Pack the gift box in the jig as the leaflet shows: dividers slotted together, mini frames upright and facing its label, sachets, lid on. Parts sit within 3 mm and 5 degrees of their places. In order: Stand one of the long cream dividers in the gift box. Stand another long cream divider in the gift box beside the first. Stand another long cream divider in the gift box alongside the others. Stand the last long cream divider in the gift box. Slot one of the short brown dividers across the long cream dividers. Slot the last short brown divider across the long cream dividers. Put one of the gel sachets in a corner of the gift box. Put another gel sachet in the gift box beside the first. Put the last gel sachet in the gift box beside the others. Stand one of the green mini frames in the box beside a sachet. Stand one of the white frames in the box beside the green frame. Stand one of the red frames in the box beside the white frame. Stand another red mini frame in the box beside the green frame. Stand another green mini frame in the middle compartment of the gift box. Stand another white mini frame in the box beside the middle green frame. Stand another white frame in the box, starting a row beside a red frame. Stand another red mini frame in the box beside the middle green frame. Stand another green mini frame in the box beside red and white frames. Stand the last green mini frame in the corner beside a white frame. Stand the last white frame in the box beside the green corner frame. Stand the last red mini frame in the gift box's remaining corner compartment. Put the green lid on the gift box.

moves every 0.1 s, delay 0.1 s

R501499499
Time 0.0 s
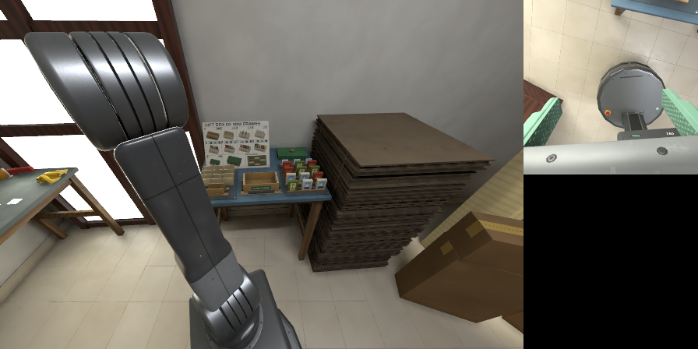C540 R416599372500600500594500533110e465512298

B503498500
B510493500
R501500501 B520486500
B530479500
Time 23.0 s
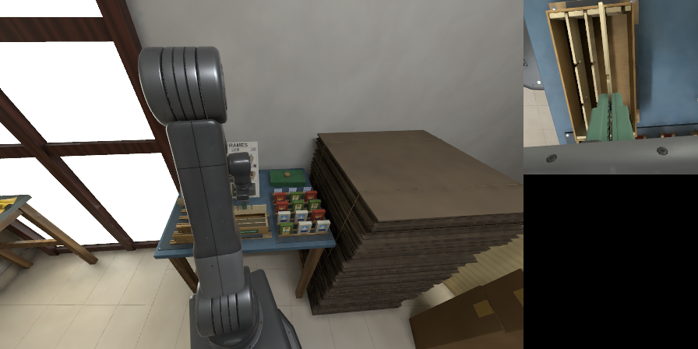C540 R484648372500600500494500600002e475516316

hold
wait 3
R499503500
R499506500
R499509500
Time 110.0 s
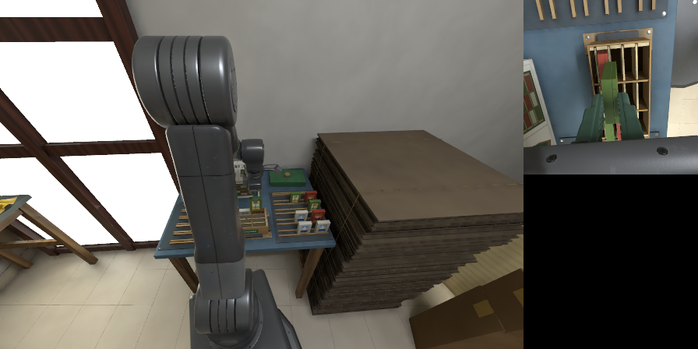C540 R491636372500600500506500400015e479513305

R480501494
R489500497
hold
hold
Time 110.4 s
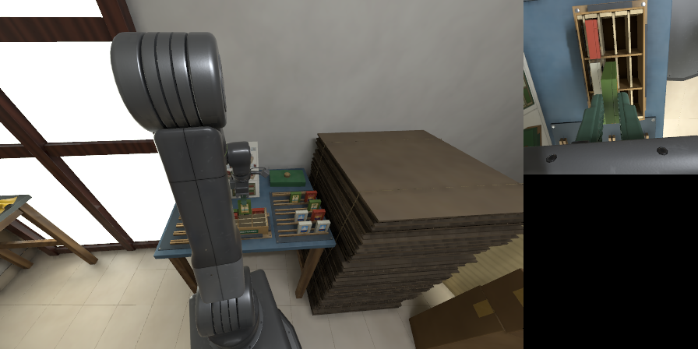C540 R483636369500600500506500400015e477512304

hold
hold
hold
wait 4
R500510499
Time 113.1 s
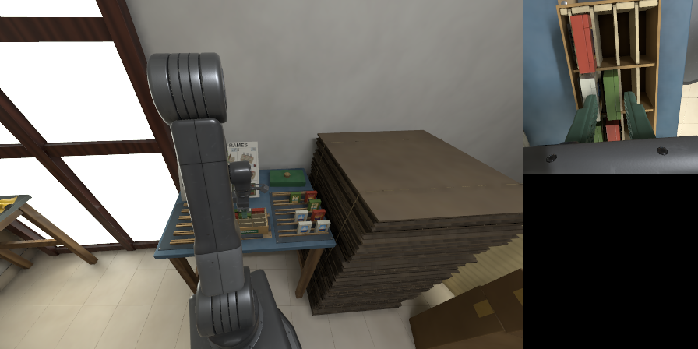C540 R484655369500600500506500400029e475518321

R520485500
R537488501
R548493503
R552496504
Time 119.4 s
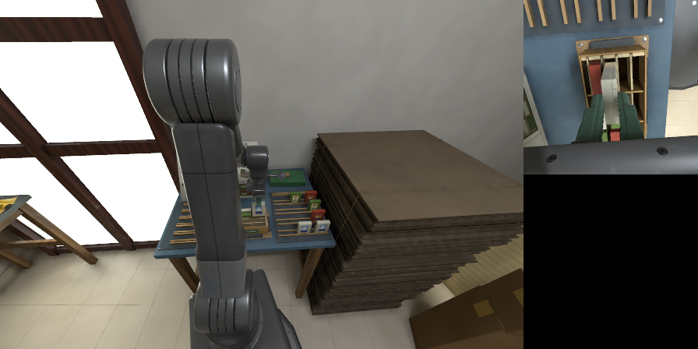C540 R499643370499600500506500400015e481514312

R500525499
R500528500
R500523500
R499514499
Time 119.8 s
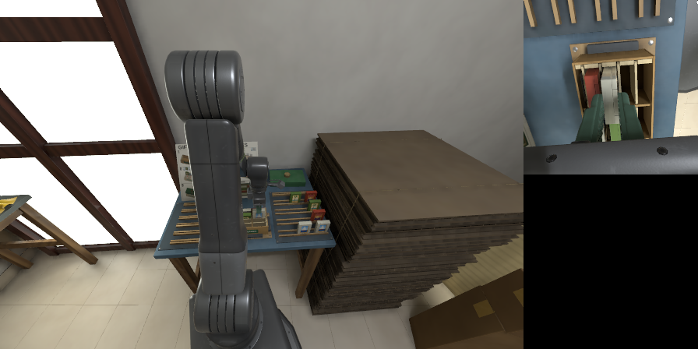C540 R499654370499600500506500400015e482518322

R499506498
hold
hold
R500499500
R500499500500500500514
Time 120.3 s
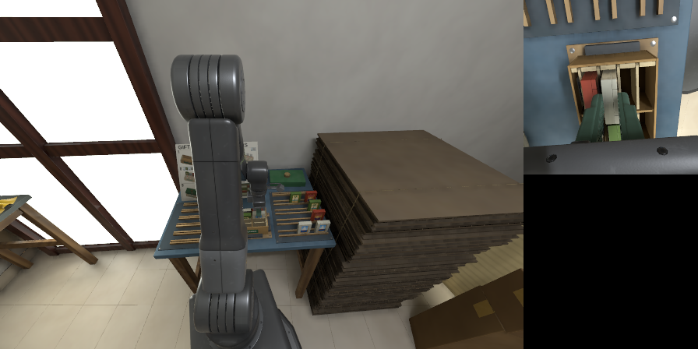C540 R499656370499600500506500400015e482519324

hold
hold
hold
hold
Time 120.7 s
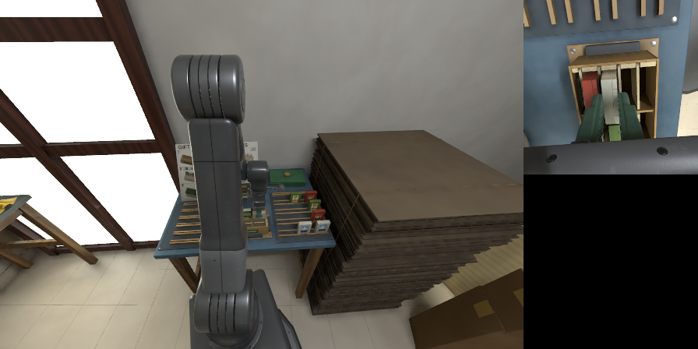C540 R499656370499600500506500400029e482519324

hold
R501498499
R505492498
R512486496
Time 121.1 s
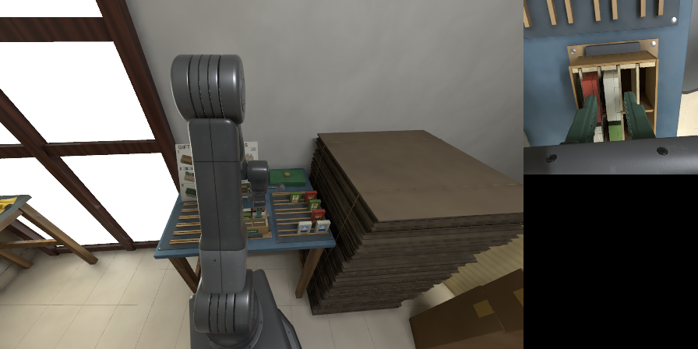C540 R500654370499600500506500400029e482518322

R527486493
R541490489
R548495488
R550497488500500499500
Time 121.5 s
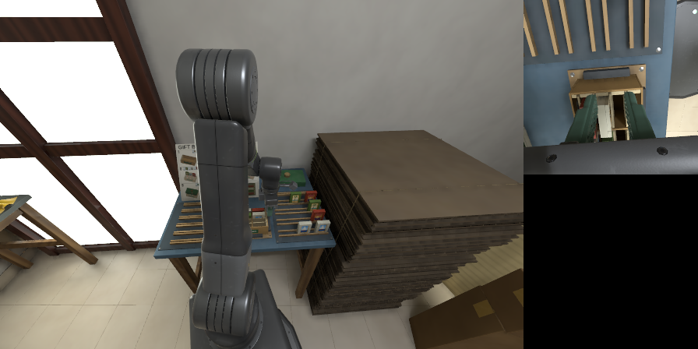C540 R515650366499600500506500400029e489517318

R550498488
R550500487
R550503487
R547506488
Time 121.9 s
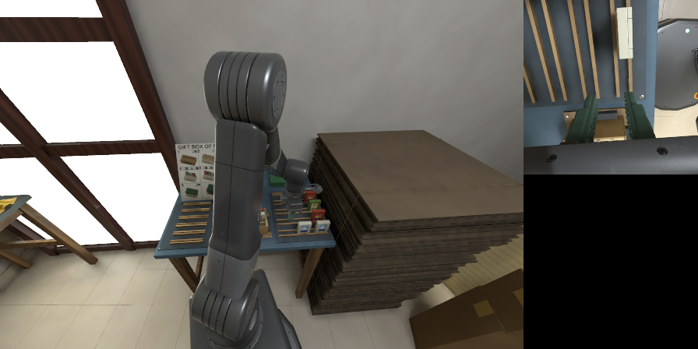C540 R537650361499600500506500400029e499518318

R536513491
R523519494
R511519497
R503513499
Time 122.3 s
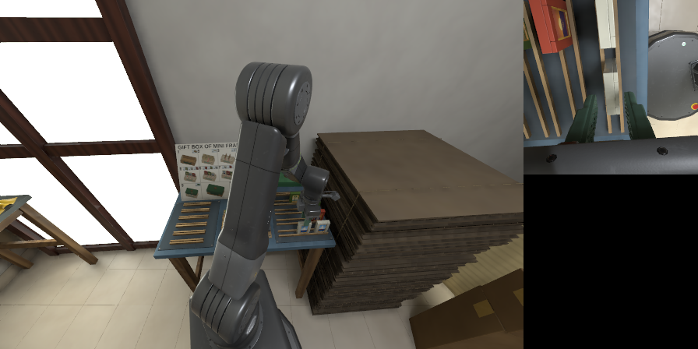C540 R548657358499600500506500400029e507522323

R499506499
hold
hold
hold
R499500500500501500481
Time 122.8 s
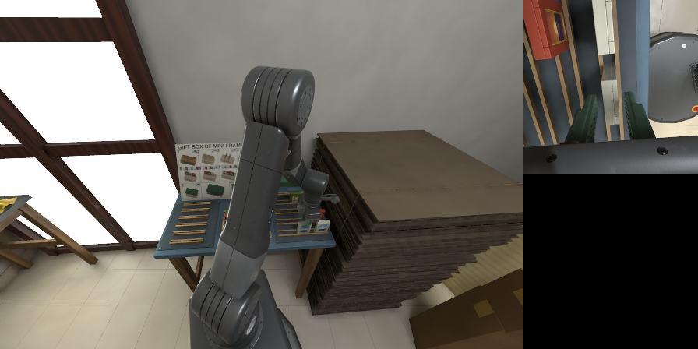C540 R548658358500600500506500400029e508523324

hold
hold
hold
hold
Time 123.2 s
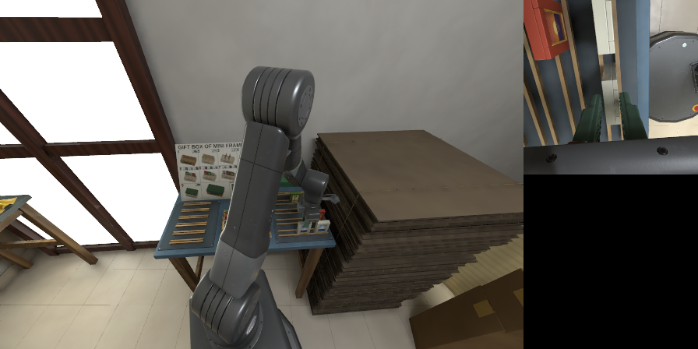C540 R548659358500600500505500400015e508523325

hold
R500493499
R500482499500500500493
R498469499
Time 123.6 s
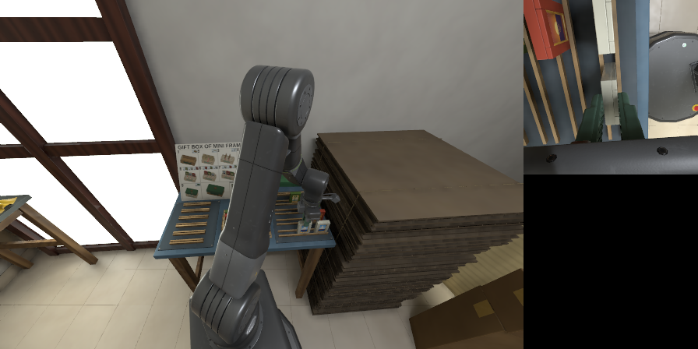C540 R548655358500600500505500400015e507522322

R497456500
R488452500
R473458500
R459472501500499500500
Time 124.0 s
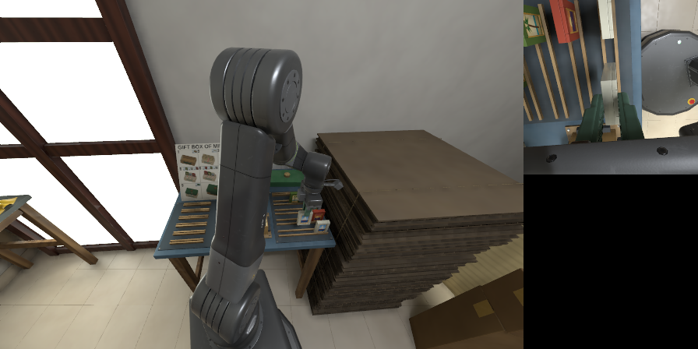C540 R542637358500600500505500400015e496515309

R450488502
R446498503
R445502503
R444503502
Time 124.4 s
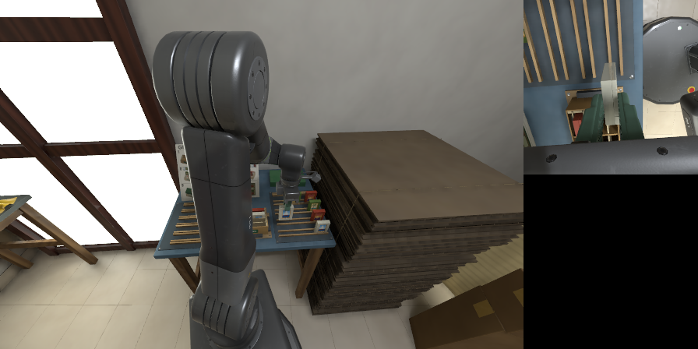C540 R520634360501600500506500400015e487512301

R444503502
R444502502
R444503502
R445503502
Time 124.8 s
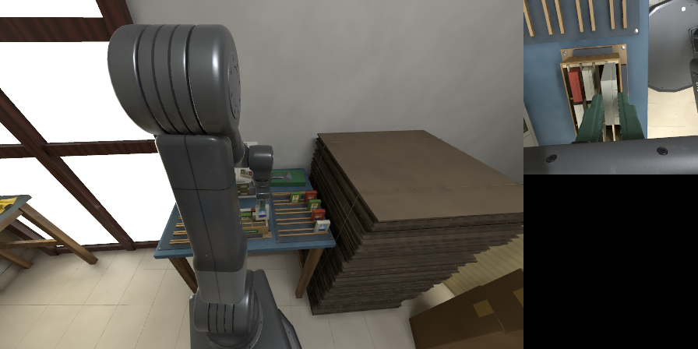C540 R496635361501600500506500400015e481511297

R445503502
R449502502
R456502502
R467502502
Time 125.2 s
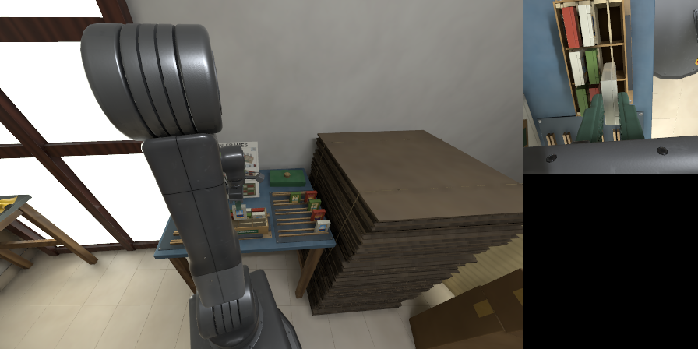C540 R475636362501600500506500400015e476511297

R478501502
R488501501
R495501500
hold
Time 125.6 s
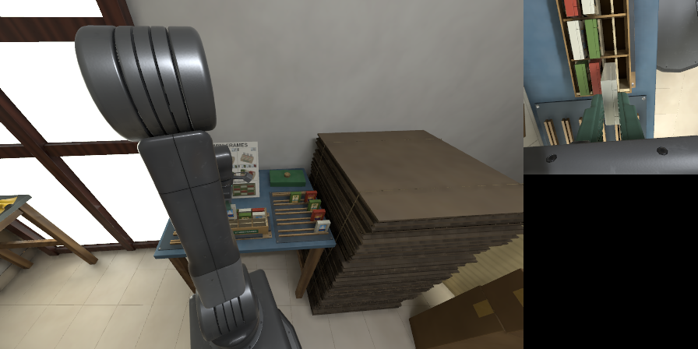C540 R469636363500600500506500400015e475511298

hold
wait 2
R500509499501500500500
R500519500
R500522500
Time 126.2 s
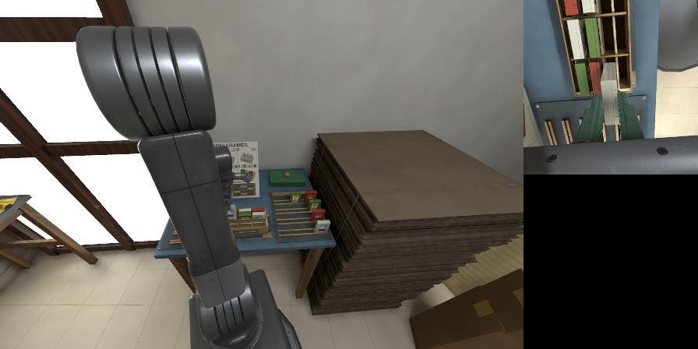C540 R469639363500600501506501400015e473512302

R500522500
R501525499
R500528500
R500523500
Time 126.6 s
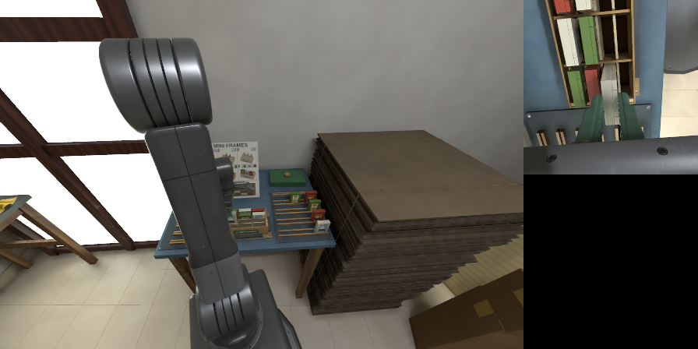C540 R469650363500600501506501400015e469515312

R500514499
R500506499
hold
hold
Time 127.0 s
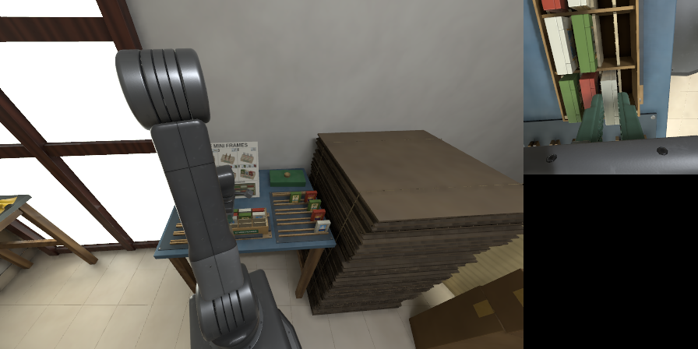C540 R469656363500600501506501400015e468517316

hold
R501499499501500500514
hold
R500500499
hold
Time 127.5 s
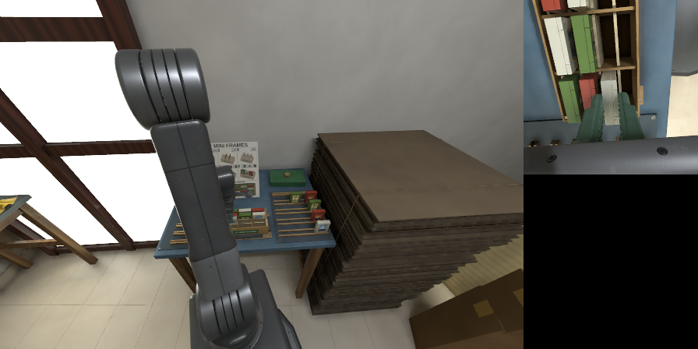C540 R469655363500600502506502400016e468517316

hold
hold
R503495500
R508488501
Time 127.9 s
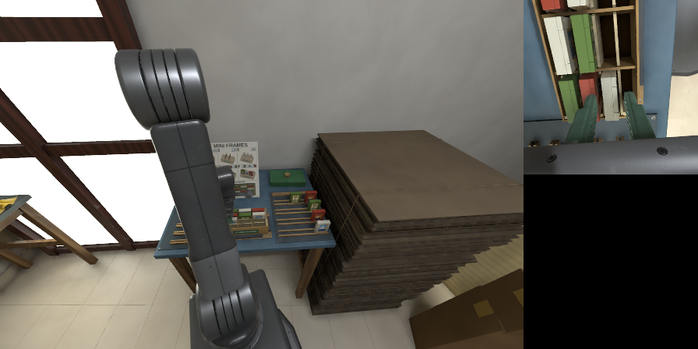C540 R469655363500600502506502400029e469516315

R521485502
R537488504
R548493506499500500500
R552497506
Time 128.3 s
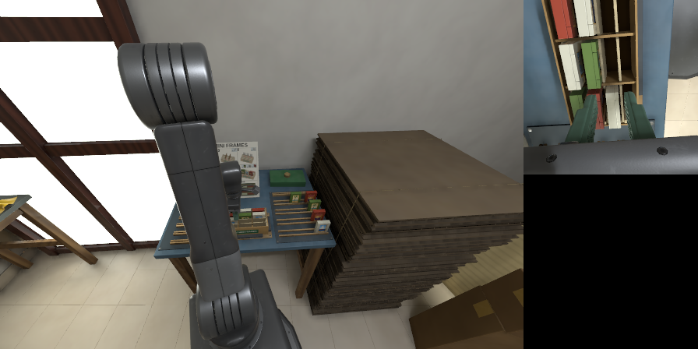C540 R480650364499600502506502400029e476515313

R553499506
R553499506
R553499506
R554500506
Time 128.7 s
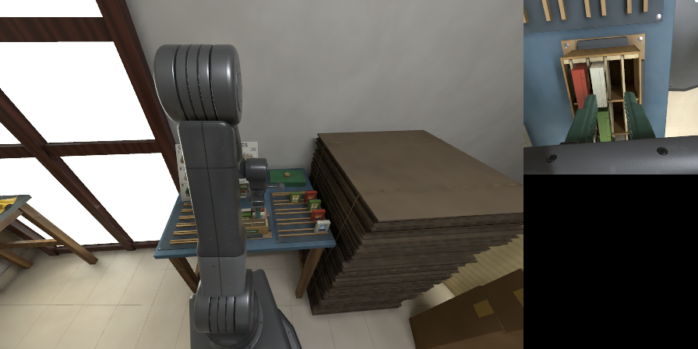C540 R503649367499600501506501400029e485516316

R554500506
R553499506
R552499506
R553500506
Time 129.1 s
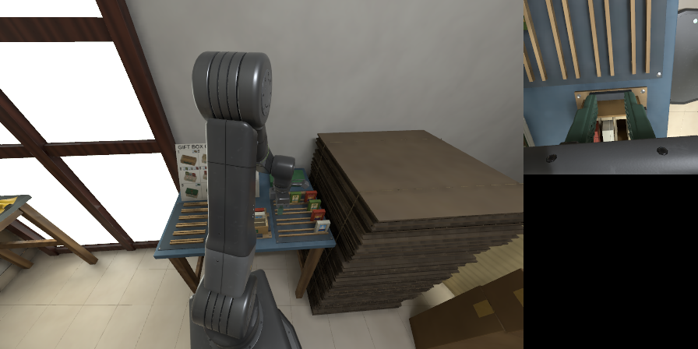C540 R526649369499600501506501400029e495519321

R553500507499500499500
R553500506
R552501506
R551503506
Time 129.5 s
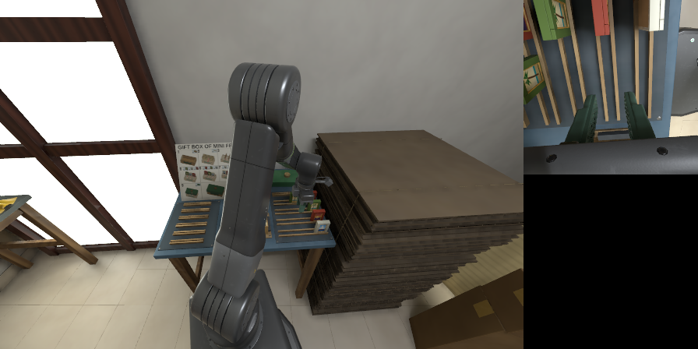C540 R550649372499600500506500400029e508524327

R543509505
R531517503
R517520502
R506516501
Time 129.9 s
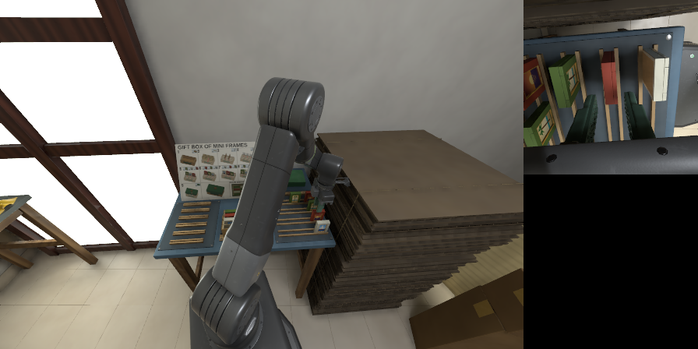C540 R566655374499600500506500400029e517531332

R500509500
R499503499
hold
hold
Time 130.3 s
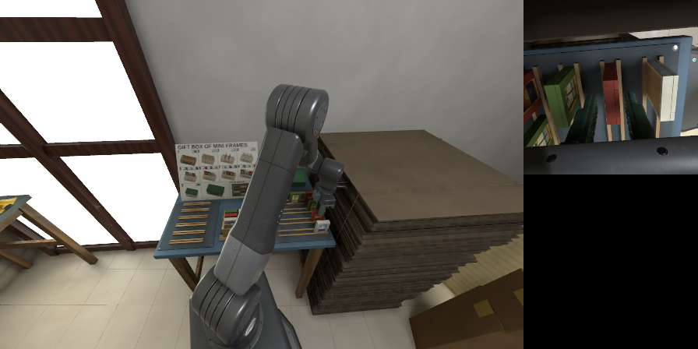C540 R567659374500600500506500400029e518532334

hold
hold
hold
hold
R499499499500500500481
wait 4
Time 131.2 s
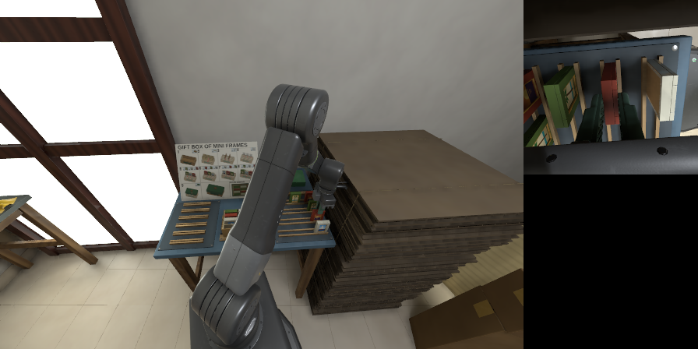C540 R567658374500600500506500400015e518532334

hold
R499494499500500500493
R499484499
R499471499
R498459500
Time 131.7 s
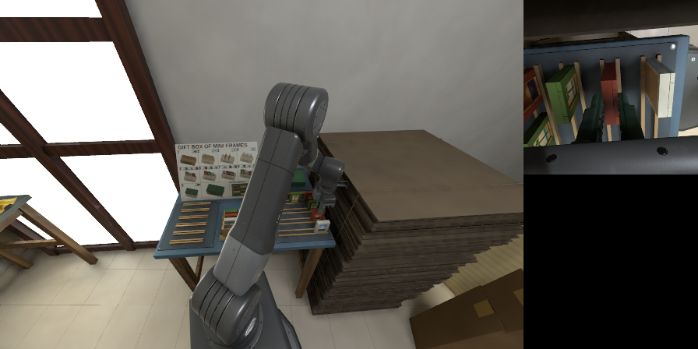C540 R567654374500600500506500400015e516529330

R491454499
R479457496
R465469494
R455484493
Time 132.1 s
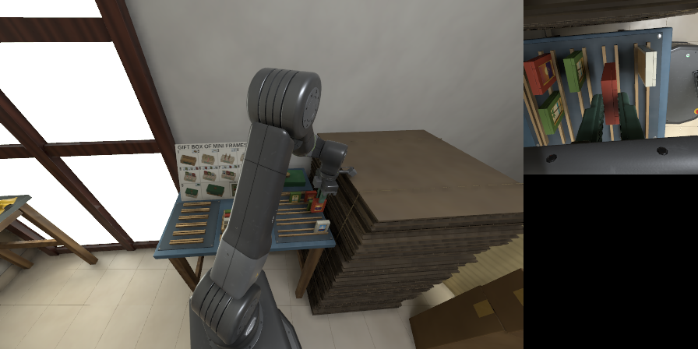C540 R561636373500600500506500400015e506521320

R450495493
R449500493
R448502492
R448502492
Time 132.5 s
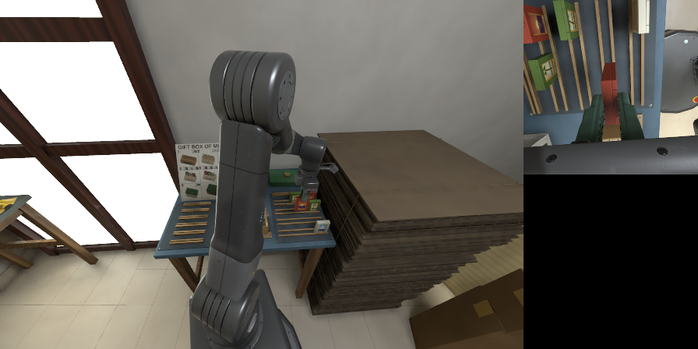C540 R540634371500600500506500400015e495516313

R448501492
R448501492
R448502492
R448502493
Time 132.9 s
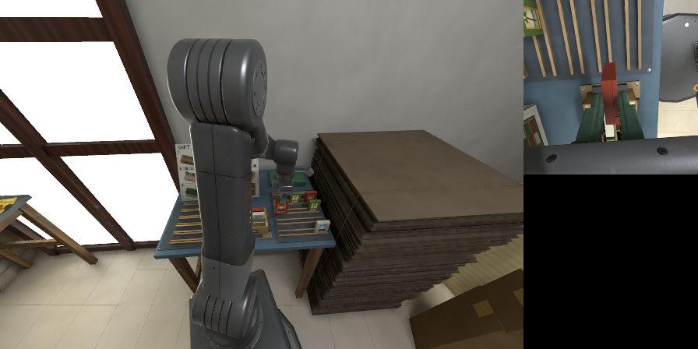C540 R517635368500600500506500400015e486513306

R448502493
R449502493
R454501493
R461501494
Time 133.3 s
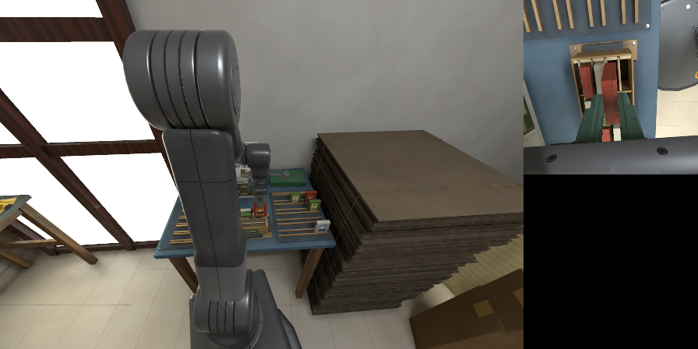C540 R495636365500600500506500400015e480512301

R471501496
R481500498
R490500499
R496500499
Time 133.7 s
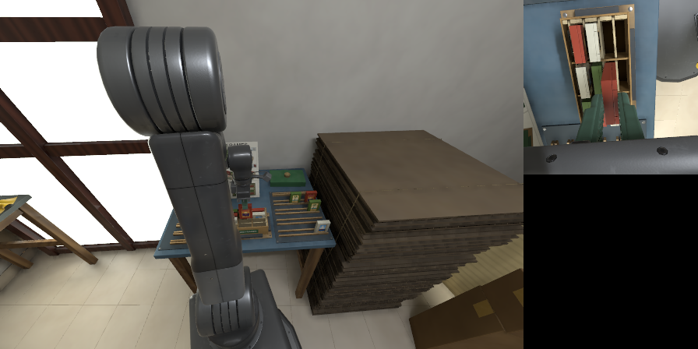C540 R484636364500600500506500400015e478511299

hold
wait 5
R500500500
hold
hold
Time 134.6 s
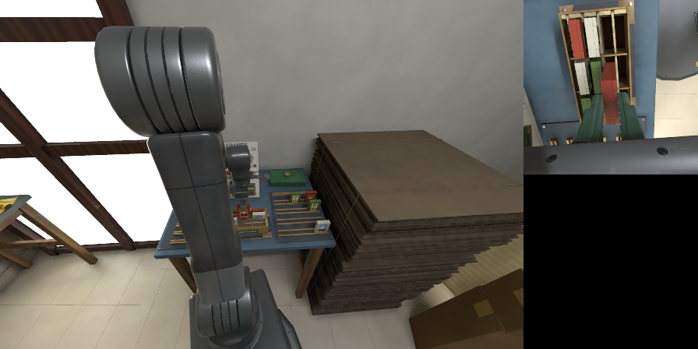C540 R484636364500600500506500400015e478511300

hold
R501509499
R502519499501500500500
R501522500
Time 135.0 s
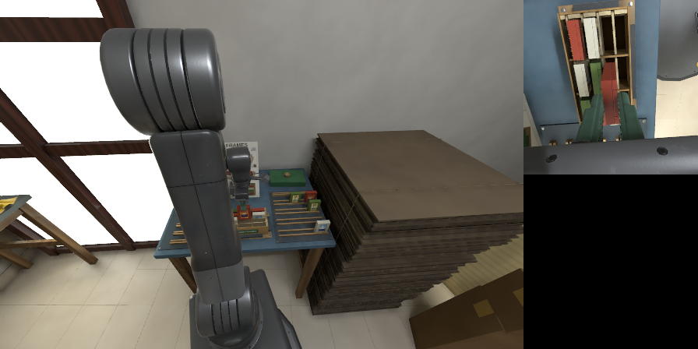C540 R484641364500600500506500400015e477512303

R500521500
R500525499
R500528499
R500523500
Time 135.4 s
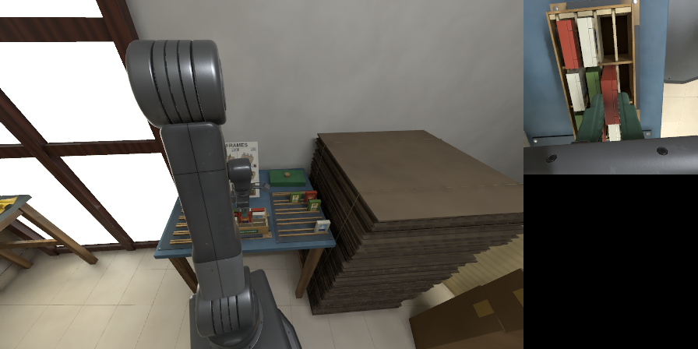C540 R484652364500600501506501400015e476515314

R500514499
R500506499
hold
hold
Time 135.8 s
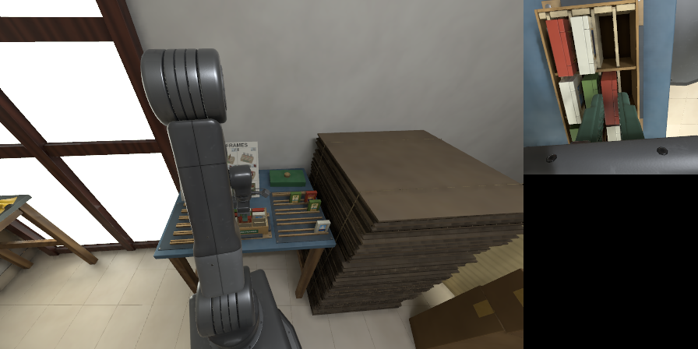C540 R484656364500600501506501400015e475517318

hold
R500500499500500500514
hold
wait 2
R502495501
